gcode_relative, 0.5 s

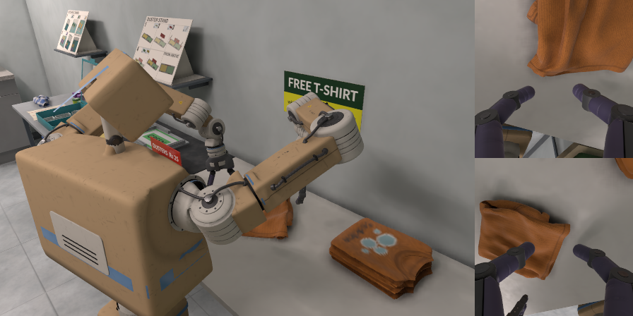R 460 -240 972, 10 20 -98, -78 -60 -20, 46, tips 0 -31 146, 0 31 146. L 393 -19 928, -5 -23 -97, 41 -89 19, 45, tips 0 31 146, 0 -31 147. Base. Camera -428 -670 1579, 72 53 -44, 57 -82 -5

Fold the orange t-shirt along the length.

T1 G91 G1 X0.0 Y0.0 Z0.0 A0.0 B0.0 C0.0 S45.1
T2 G91 G1 X2.4 Y-1.2 Z-37.4 A2.0 B9.7 C16.6 S44.7
